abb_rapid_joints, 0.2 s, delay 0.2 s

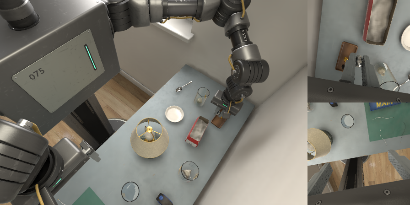R joints 133 29 -95 137 -71 37 -157, 349 -168 439, 0 0 -100, 0 -100 0, 110. L joints 95 45 -114 94 -69 1 51, 528 372 159, 1 0 -100, -100 -4 -1, 13. Torso joints 791. Base. Camera 506 -93 840, -31 40 -86, 78 63 1
T_ROB_R: MoveAbsJ [133.1,28.9,-95.3,136.8,-71.1,36.7,-157.5], vmax, fine, tool0;
T_ROB_R: g_MoveTo 110.0;
T_ROB_L: MoveAbsJ [94.7,45.3,-114.3,94.1,-68.8,1.4,50.7], vmax, fine, tool0;
T_ROB_L: g_MoveTo 13.2;
Set_torso [790.9];
Set_base [0.0,0.0,0.0];

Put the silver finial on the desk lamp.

T_ROB_R: MoveAbsJ [133.2,28.9,-95.3,136.8,-71.1,36.9,-157.6], vmax, fine, tool0;
T_ROB_L: MoveAbsJ [107.4,42.5,-116.5,110.6,-72.3,7.0,77.4], vmax, fine, tool0;
T_ROB_L: g_MoveTo 9.5;
Set_torso [789.7];
